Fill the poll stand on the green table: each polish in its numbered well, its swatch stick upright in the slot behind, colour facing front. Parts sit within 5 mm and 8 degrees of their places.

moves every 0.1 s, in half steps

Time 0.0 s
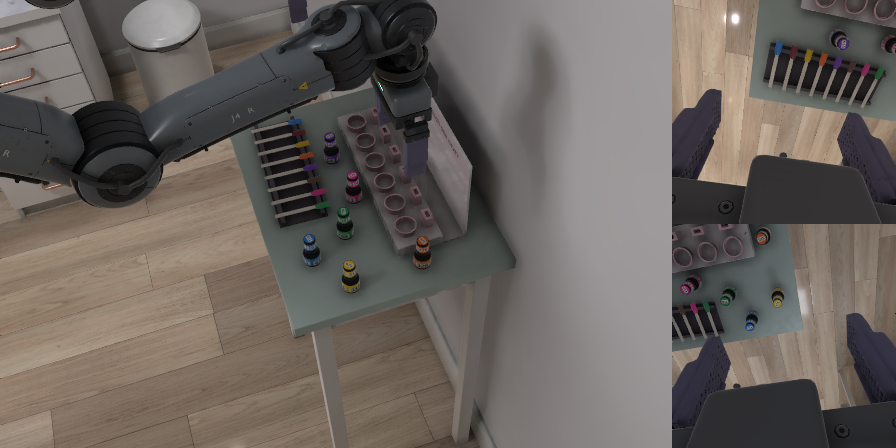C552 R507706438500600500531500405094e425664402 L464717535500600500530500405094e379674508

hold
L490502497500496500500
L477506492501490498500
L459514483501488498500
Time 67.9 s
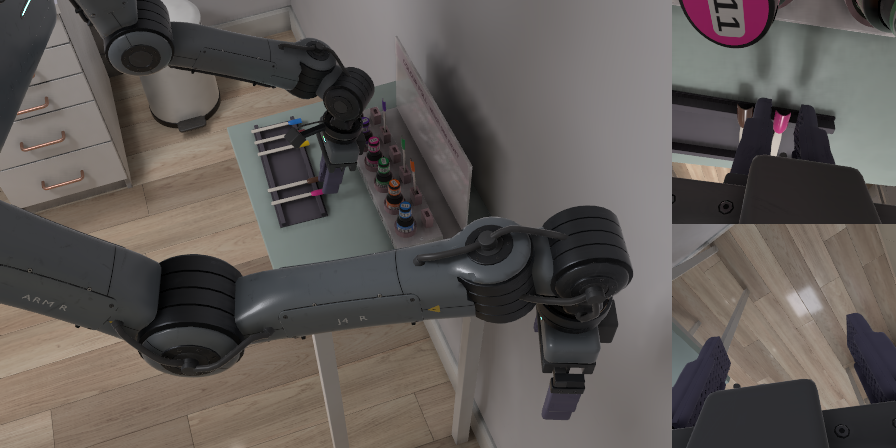C552 R544706352500600500493500400094e454664348 L475787490476597494525500403021e414688483

L502524501
L502520501
L500512500
L500506500
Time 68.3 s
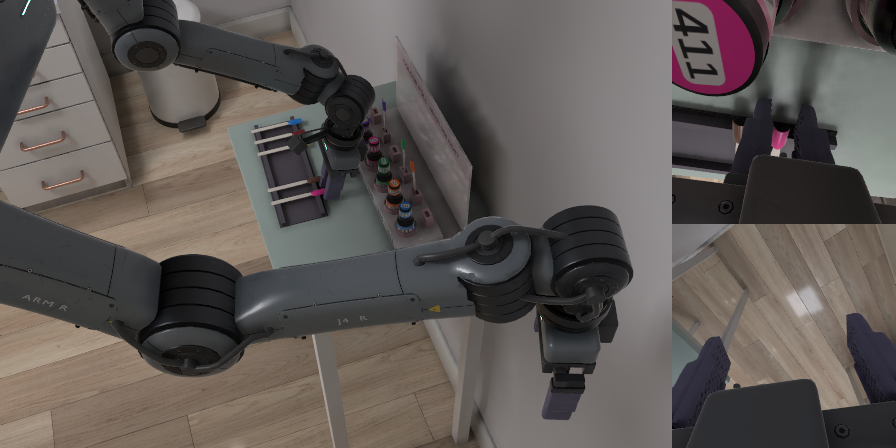C552 R544706352500600500493500400094e454664348 L475790490476597494525500403021e416687484

L500502500
hold
L500500500500498500489
hold
hold
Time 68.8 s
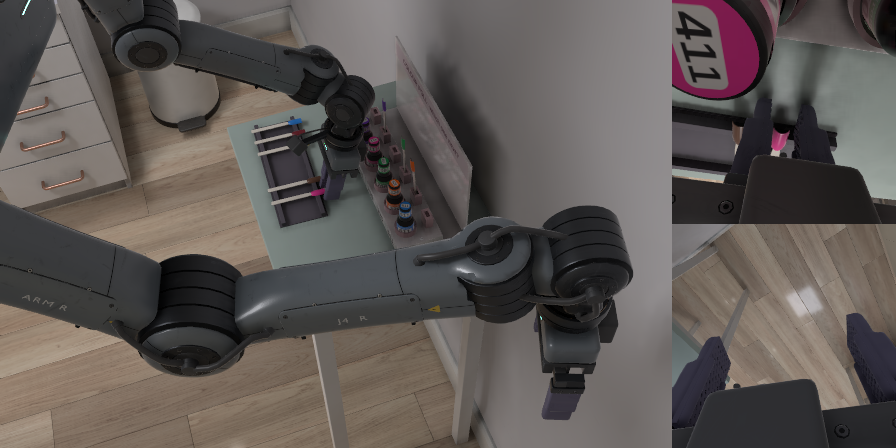C552 R544706352500600500493500400094e454664348 L475790490477597494526500403018e416687484

hold
hold
hold
L500476500504500486497
L503452503507500473500
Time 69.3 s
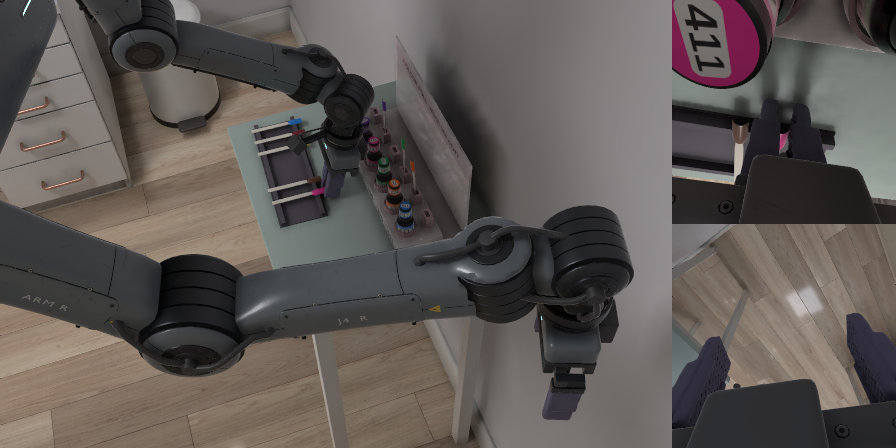C552 R544706352500600500493500400094e454664348 L476788490481598495526500403012e412688484

L509440506511500468500
L526434511512498464500
L541430517510498461500
L548430521510500463500
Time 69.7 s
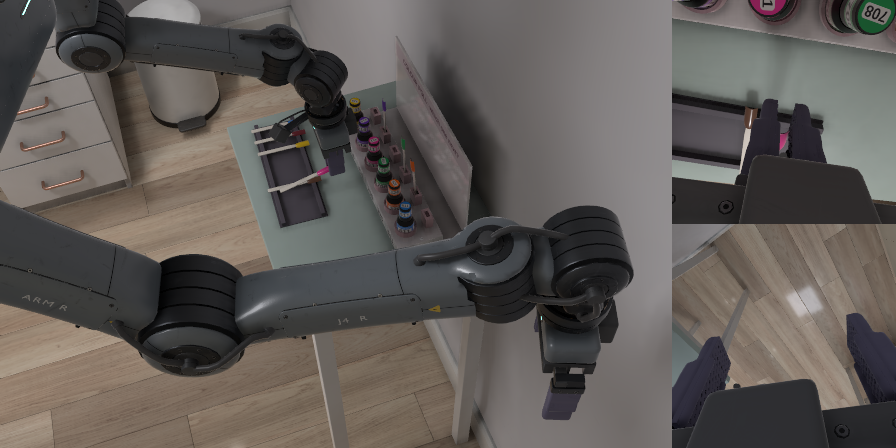C552 R544706352500600500493500400094e454664348 L481774493507600503527501404012e394688487

L554432524512500464500
L554438522512500464500
L552440522510500463500
L550442521510500463500
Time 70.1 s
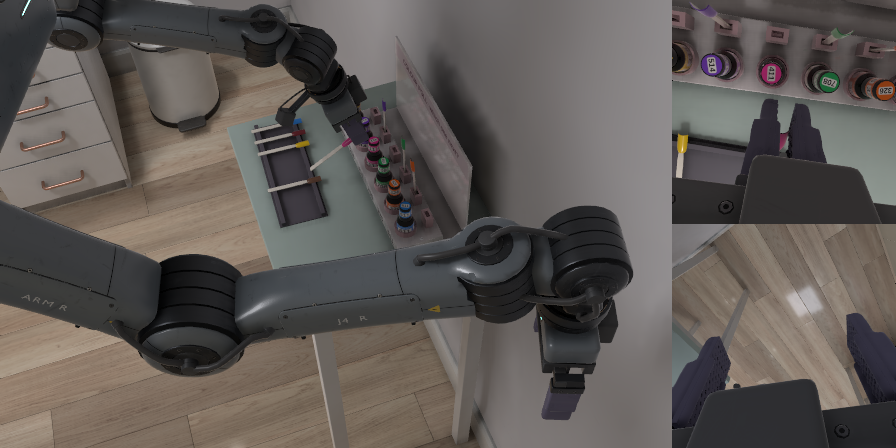C552 R544706352500600500493500400094e454664348 L492760498534593511527501404012e387684496

L548446523512498464500e483478549
L548450523512498462500
L548454523510500461500
L544460520510500463500
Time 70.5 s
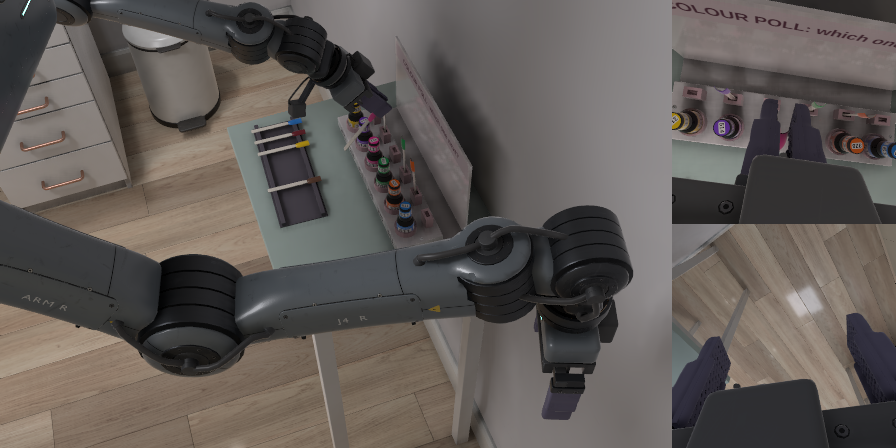C552 R544706352500600500493500400094e454664348 L503748502559579518528501404012e384680504

L544468520512498464500
L542478519512498464500
L535496515512500464500
L522514512510500463500
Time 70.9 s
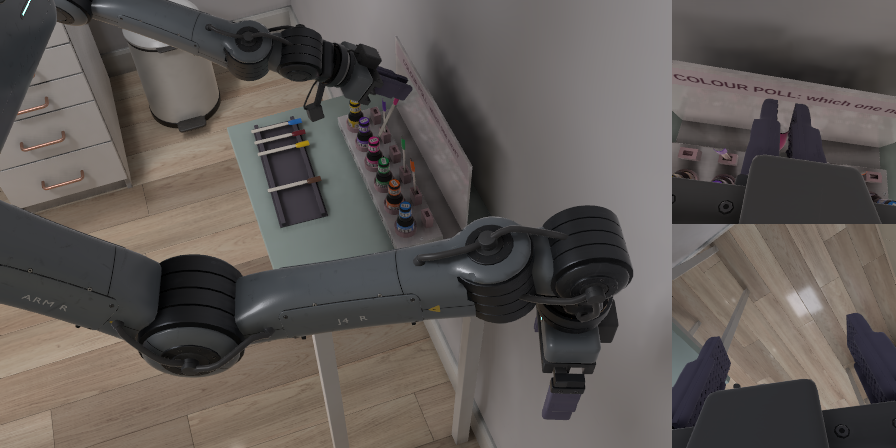C552 R544706352500600500493500400094e454664348 L512744507578558524529501404012e386681504

L503528505510498461500
L486536498512498464500
L475532492511498466500
L473522491508500469500
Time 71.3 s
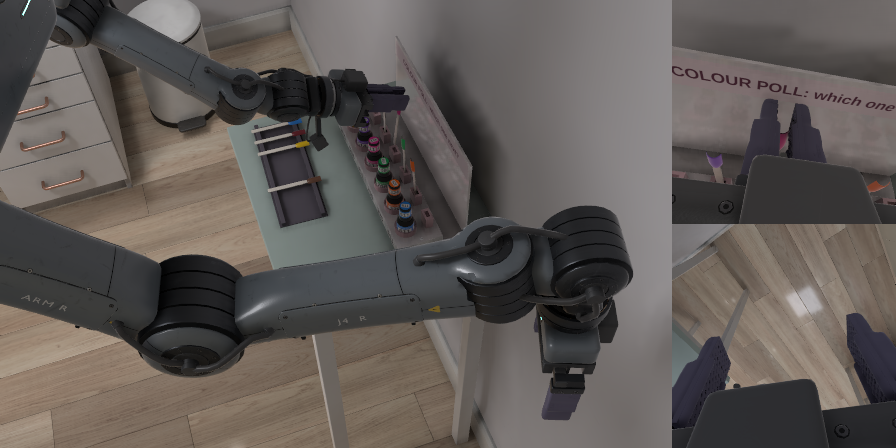C552 R544706352500600500493500400094e454664348 L510750507590533529531501405012e386684495

L483512494505500481500
hold
hold
hold
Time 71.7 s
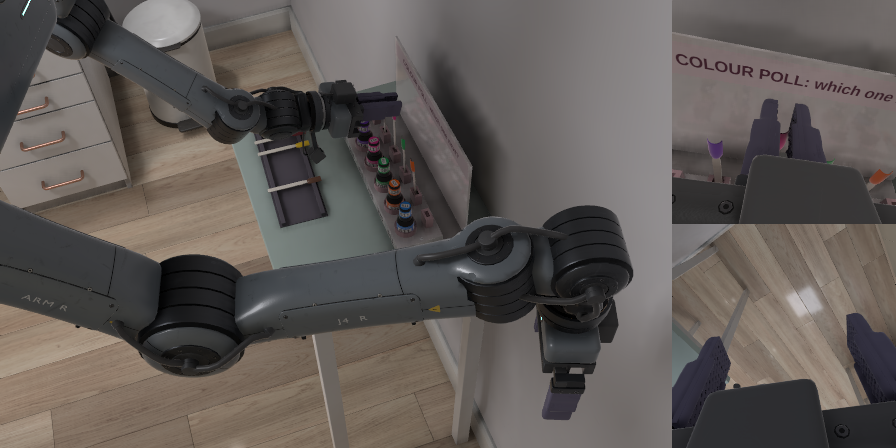C552 R544706352500600500493500400094e454664348 L508752506592524530531500405012e387686491

L498506499
L500512500
L501520498
L500528500
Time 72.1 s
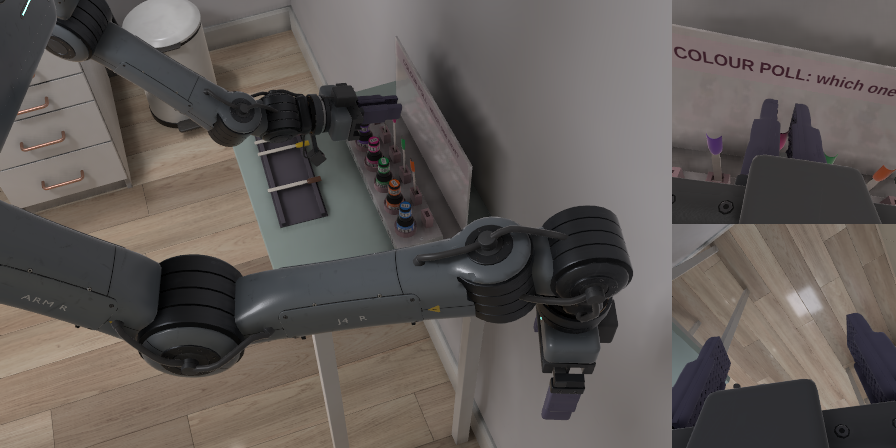C552 R544706352500600500493500400094e454664348 L508754506592524530531500405012e388686490

L500526500
L500518500500500500515
L500510500
L500504500
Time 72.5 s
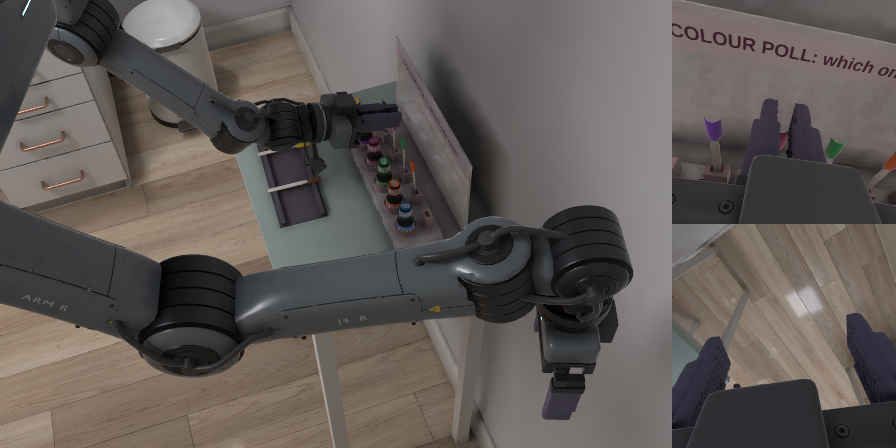C552 R544706352500600500493500400094e454664348 L508759506592524530531500405012e391687488

L500502500
hold
L500500500
hold
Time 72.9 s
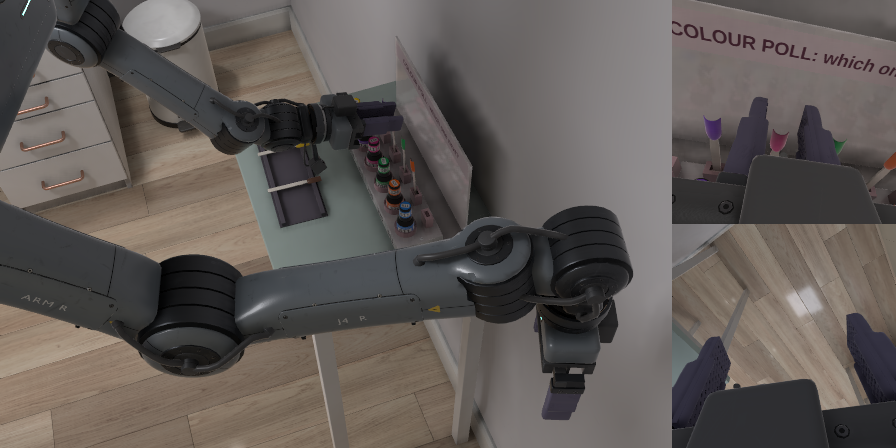C552 R544706352500600500493500400094e454664348 L508759506592524530531500405027e391687488

hold
hold
hold
hold
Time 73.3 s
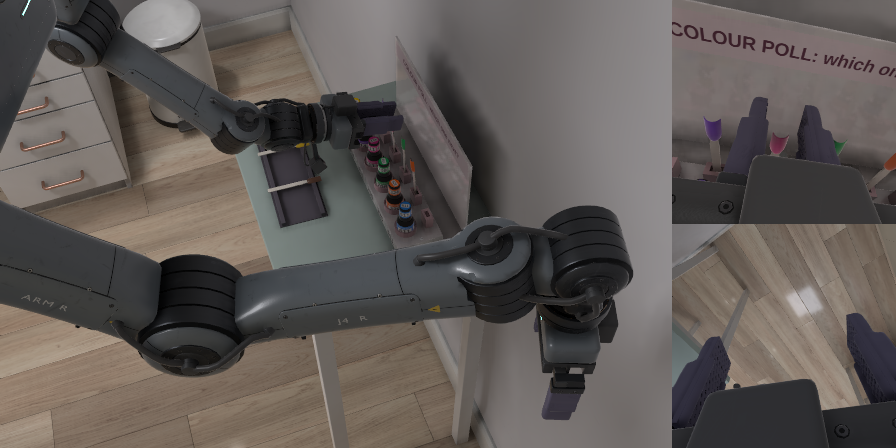C552 R544706352500600500493500400094e454664348 L508759506592524530531500405027e391687488

L492502498496500514500
L485506496493500527500
L477506494489502534500
L473504491488502536500
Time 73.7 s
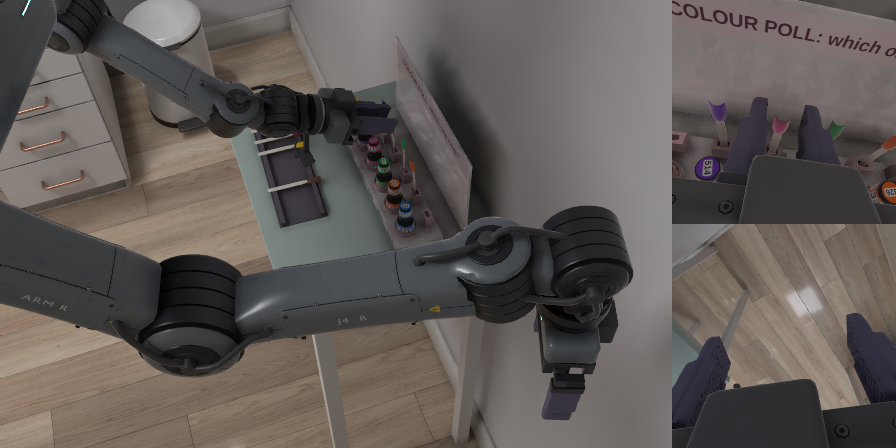C552 R544706352500600500493500400094e454664348 L504760505586544527530500405027e386685493

L468506496490502537500
L465514499490502537494
L461520508488500536500e488480538
L459524516488500536500e492482539
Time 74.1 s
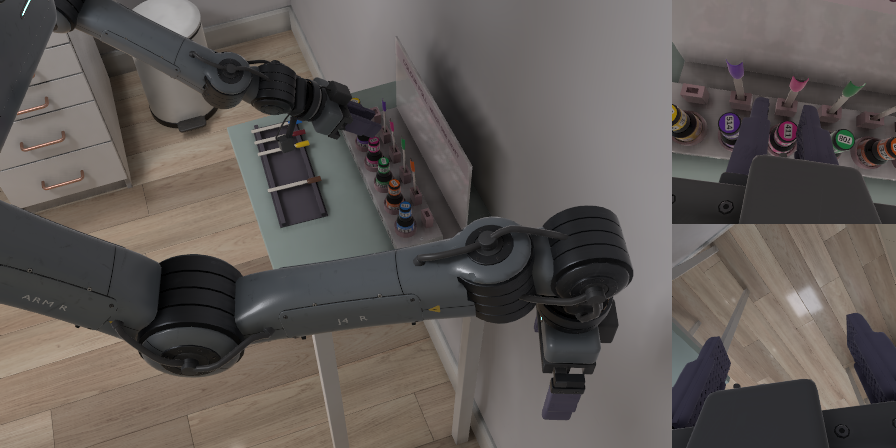C552 R544706352500600500493500400094e454664348 L496763505570568522529501404021e381681501

L457528522488502536500e496484532
L455532523488502536500e502488525
L454534527490500537500e509490521
L456534528490500537500
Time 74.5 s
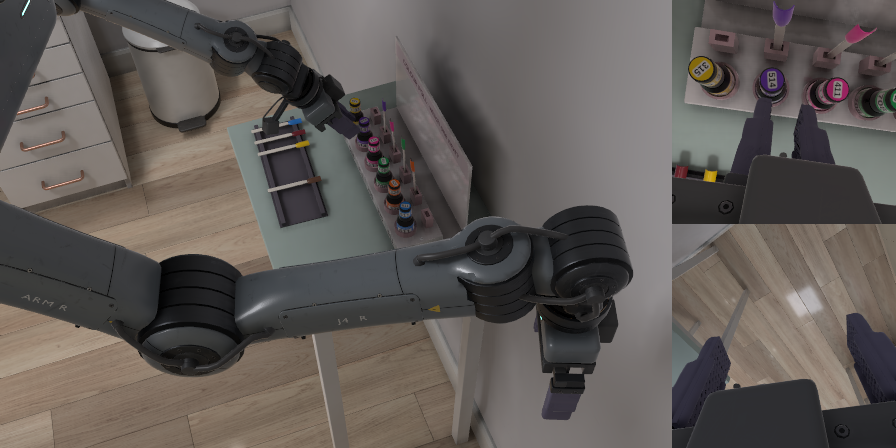C552 R544706352500600500493500400094e454664348 L486770511548586516528502404021e381678507

L458534528488502536500
L456534526488502536500
L456532526488500538500
L459530524488500538500
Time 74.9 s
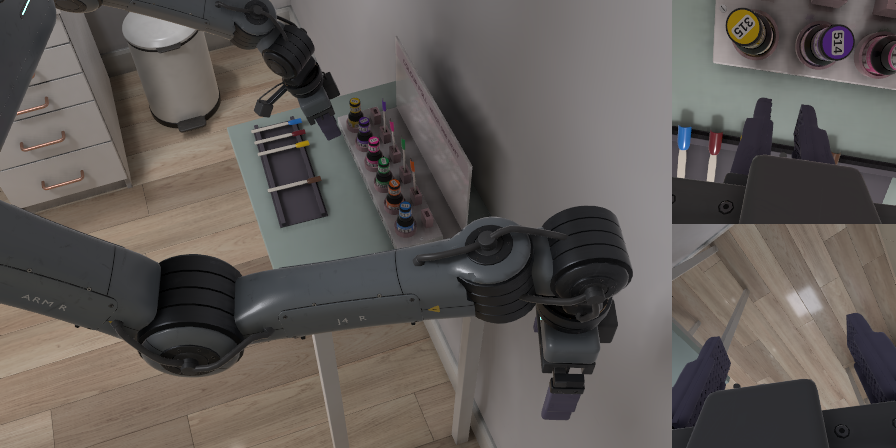C552 R544706352500600500493500400094e454664348 L476778517522597508527501404021e387678508

L461528523488502536500
L464526518488502536500
L469522515490500539500
L477518510490500539500
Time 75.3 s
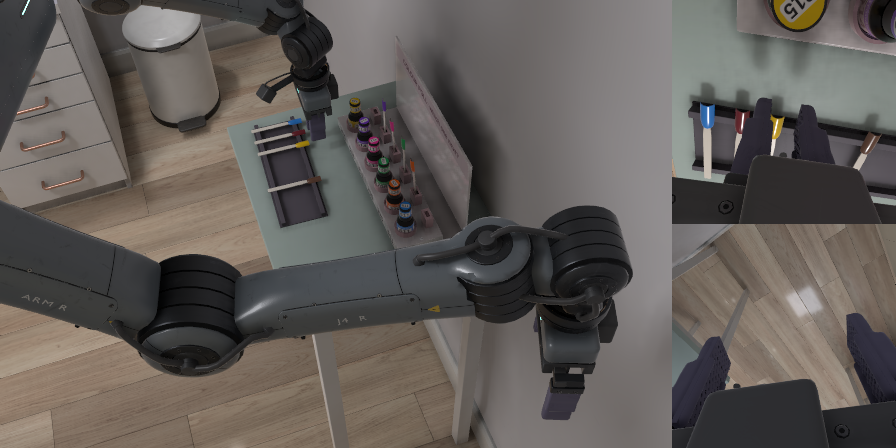C552 R544706352500600500493500400094e454664348 L469783521495600500526501404021e401680508

L484514504489502534500
L490510497490502529500
L497506497495500517500
L499502498498500508500
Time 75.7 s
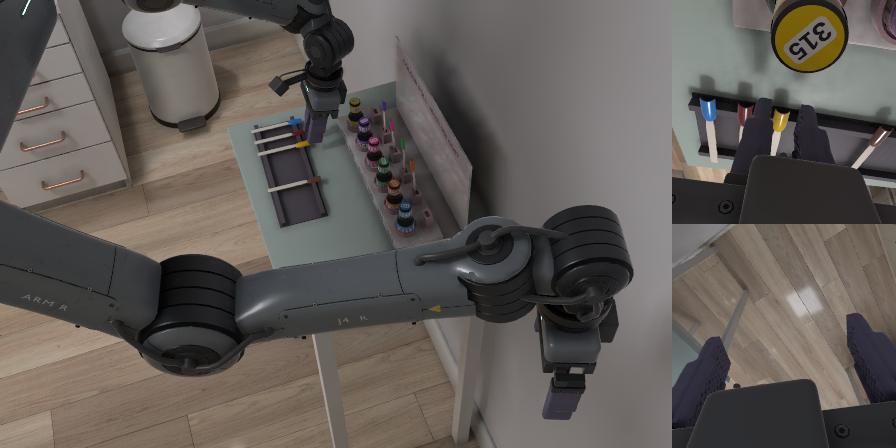C552 R544706352500600500493500400094e454664348 L467785521477597494526500403021e417679507

hold
hold
hold
L500512500
L498522499
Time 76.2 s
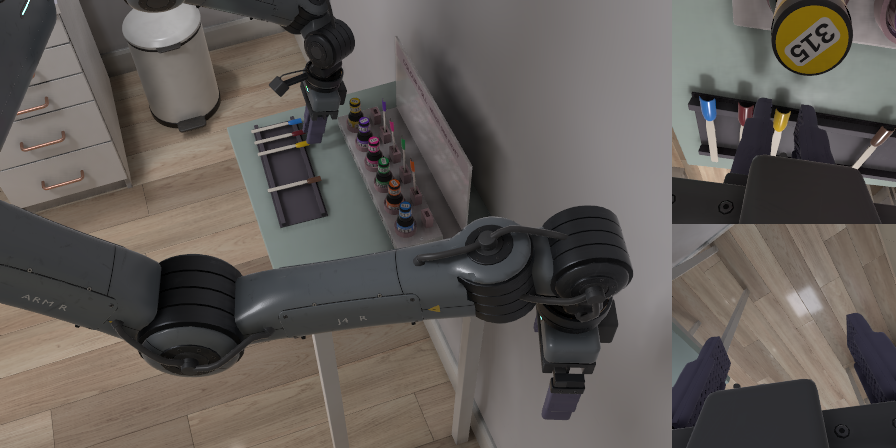C552 R544706352500600500493500400094e454664348 L467786521477597494525500403021e419679507

L498524499
L500522500
L500514500
hold
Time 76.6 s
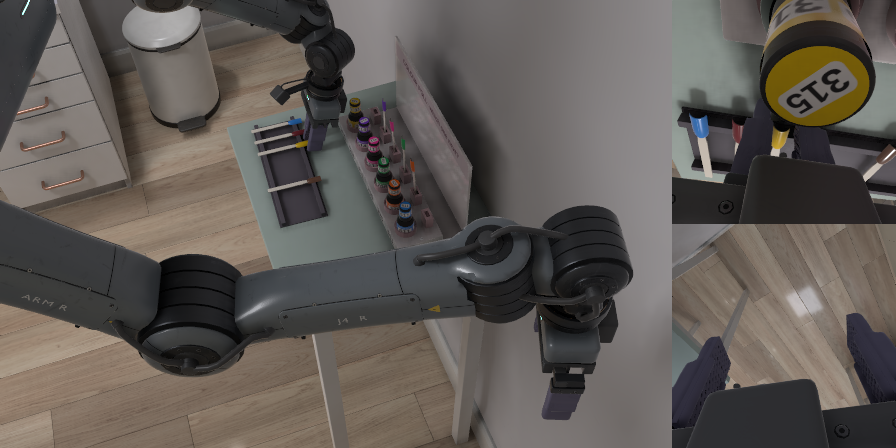C552 R544706352500600500493500400094e454664348 L467790521477597494525500403021e421678506

hold
L500500500500500500489
hold
hold
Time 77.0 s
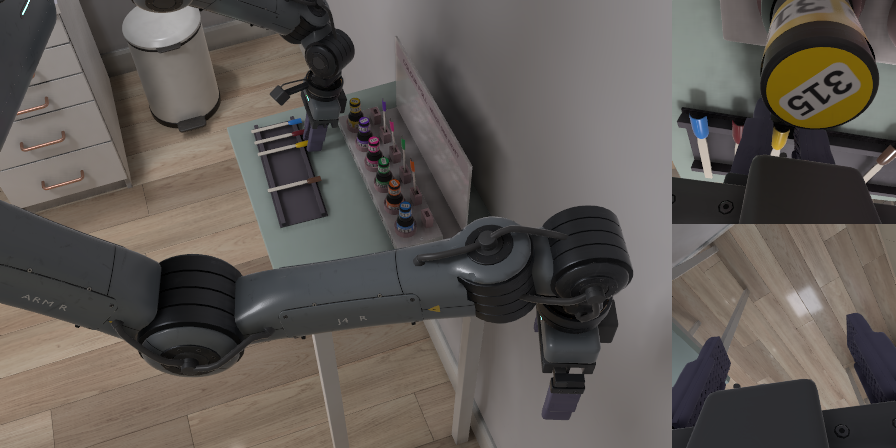C552 R544706352500600500493500400094e454664348 L467790521477597494525500403018e421678506

hold
hold
hold
L501478502505500487500
L505456503509500473500
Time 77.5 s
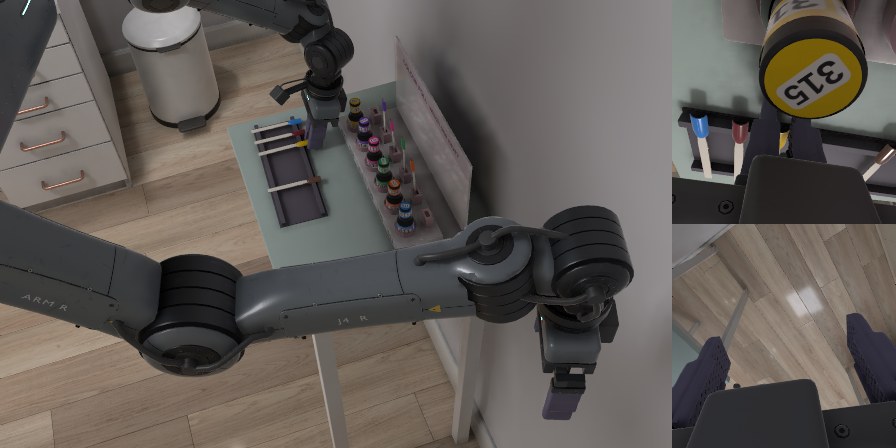C552 R544706352500600500493500400094e454664348 L468788521481598496525501403012e417679507

L513444507509500467500
L533440509510498463500
L546436512510498461500
L550436515510500463500
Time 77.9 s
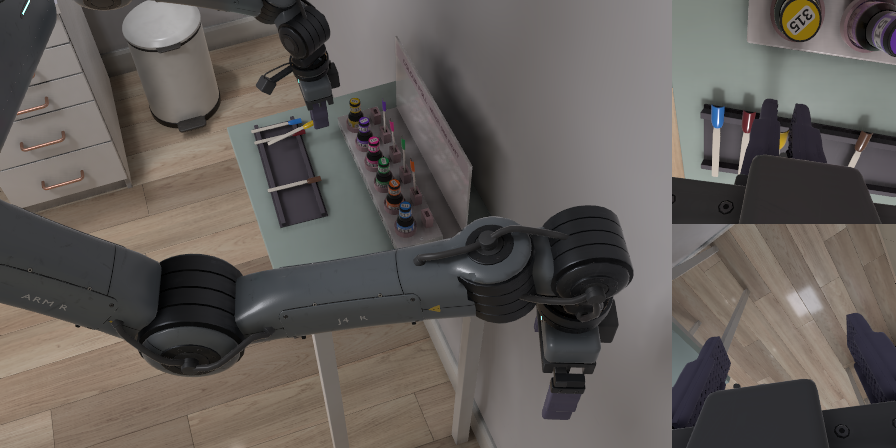C552 R544706352500600500493500400094e454664348 L473776523507600503526501404012e396679510

L553436518512500464500
L556436517512500462500
L552438516510500463500
L549440517510498463500
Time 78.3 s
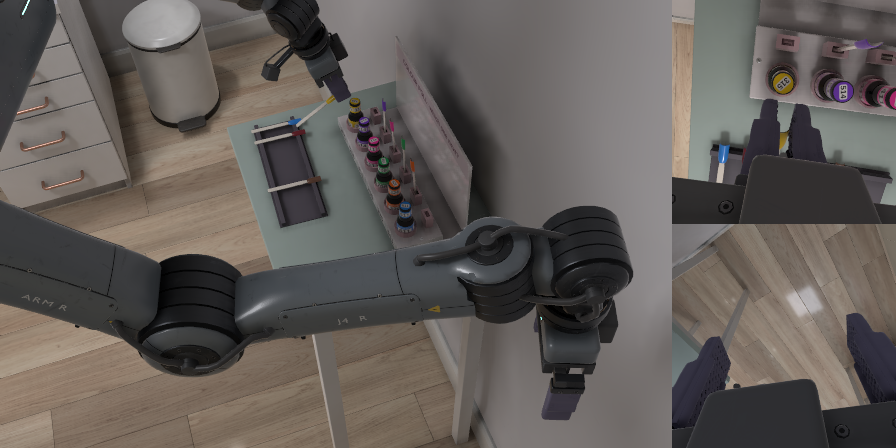C552 R544706352500600500493500400094e454664348 L485761527534593511527501404012e386675513

L549444517510498461500
L546448514512500462500
L546452514512500464500
L546458514512498464500
